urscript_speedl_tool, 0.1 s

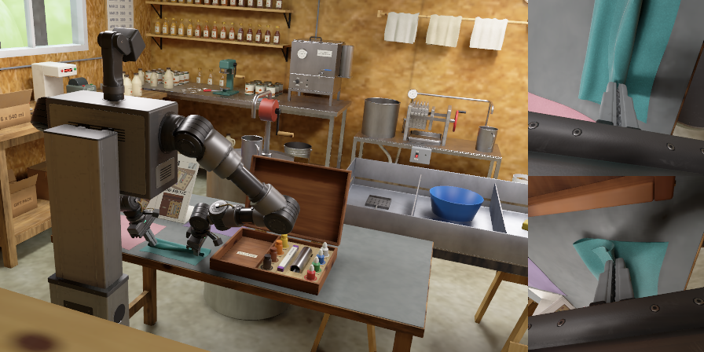R -202 898 1692, -12 89 43, -32 38 -87, 2. L -381 897 1753, 40 89 24, -32 37 -87, 2. Base. Camera 924, 2 32 95, 100 -6 0

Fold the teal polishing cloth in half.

speedl(in_tool([-0.001, -0.031, 0.009, 0.00, 0.00, 0.00]), a=5) # right
rq_move(255) # right
speedl(in_tool([0.002, -0.028, 0.006, 0.00, 0.00, 0.00]), a=5) # left
rq_move(252) # left
set_base([0.000, 0.000, 0.00])
